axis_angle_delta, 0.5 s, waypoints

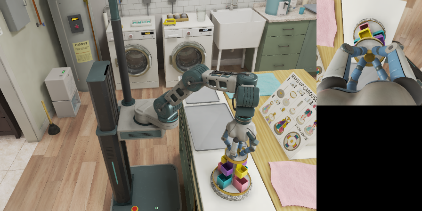R 444 -437 216, 0 0 -100, -81 58 0, 25, tips 0 -21 158, 22 0 157, 0 23 157, -22 0 157. Base. Camera 147 -1126 961, -1 81 -59, 100 -3 -5

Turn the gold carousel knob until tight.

position: -0.1 0.0 0.0; rotation: 0.00 0.00 -1.00 39.5; gripper: 1.0; thumb: 0.0 1.0 -0.4; index: -1.3 0.0 -0.6; middle: 0.0 -1.2 -0.5; ring: 1.3 0.0 -0.6
base: 0.0 0.0 0.0
